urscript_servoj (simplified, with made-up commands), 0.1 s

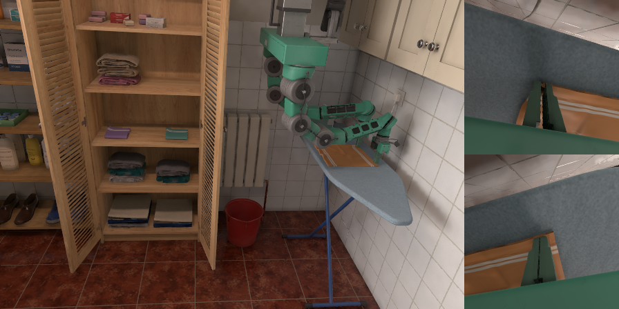R joints -12 7 40 57 47 -131 -121, 529 -129 886, 0 0 -100, 0 -100 0, 0. L joints -16 9 38 56 46 -129 -118, 525 89 880, 0 0 -100, 0 -100 0, 6. Torso joints 415. Base. Camera -448 -1680 1705, 11 89 -44, 99 -9 6
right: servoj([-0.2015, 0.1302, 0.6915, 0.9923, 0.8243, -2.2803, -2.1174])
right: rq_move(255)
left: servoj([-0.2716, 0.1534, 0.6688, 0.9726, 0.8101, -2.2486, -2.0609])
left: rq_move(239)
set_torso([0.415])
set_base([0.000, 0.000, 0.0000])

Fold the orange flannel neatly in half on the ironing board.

right: servoj([-0.1959, 0.1276, 0.7036, 0.9927, 0.8375, -2.3002, -2.1091])
right: rq_move(167)
left: servoj([-0.2717, 0.1539, 0.6683, 0.9721, 0.8090, -2.2486, -2.0610])
left: rq_move(241)
